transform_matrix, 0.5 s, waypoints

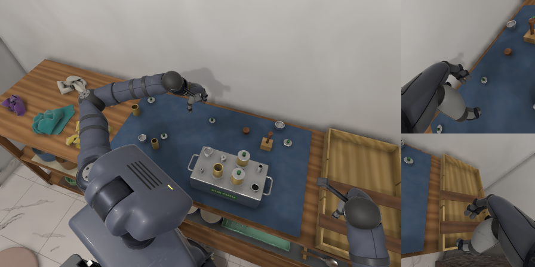R 508 -359 281, 0 0 -100, 99 -15 0, 51, tips 15 13 124, 23 80 126, 6 80 126, -10 40 66, -22 39 59. L 552 278 270, 0 1 -100, -100 1 0, 59, tips 15 -9 124, 24 -84 125, 6 -84 125, -10 -40 66, -21 -39 59. Base. Camera 33 -200 1029, 44 39 -81, 65 -76 -1
right matrix: 0.155 0.988 -0.001 0.508 0.988 -0.155 0.000 -0.359 0.000 -0.001 -1.000 0.281; gripper: 0.051; thumb: 0.015 0.013 0.124; index: 0.023 0.080 0.126; middle: 0.006 0.080 0.126; ring: -0.010 0.040 0.066; little: -0.022 0.039 0.059
left matrix: -0.006 -1.000 0.000 0.552 -1.000 0.006 0.007 0.278 -0.007 0.001 -1.000 0.270; gripper: 0.059; thumb: 0.015 -0.009 0.124; index: 0.024 -0.084 0.125; middle: 0.006 -0.084 0.125; ring: -0.010 -0.040 0.066; little: -0.021 -0.039 0.059
base: 0.000 0.000 0.000

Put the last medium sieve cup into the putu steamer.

right matrix: 0.169 0.986 -0.001 0.510 0.986 -0.169 -0.001 -0.370 -0.002 -0.001 -1.000 0.270; thumb: 0.015 0.014 0.124; index: 0.024 0.080 0.126; little: -0.021 0.039 0.059
left matrix: -0.009 -1.000 -0.002 0.552 -1.000 0.009 0.007 0.278 -0.007 0.002 -1.000 0.270; gripper: 0.060
